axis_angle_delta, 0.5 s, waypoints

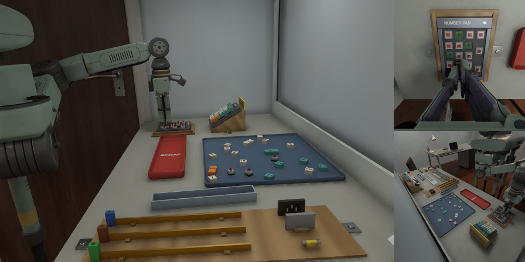R 503 410 51, 0 0 -100, -6 -100 0, 3. Base. Camera 561 -579 288, 5 96 -29, 100 -7 -6

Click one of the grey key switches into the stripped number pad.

position: 0.0 0.0 -1.4; rotation: -0.68 -0.44 0.58 0.1; gripper: 0.0
base: 0.0 0.0 0.0
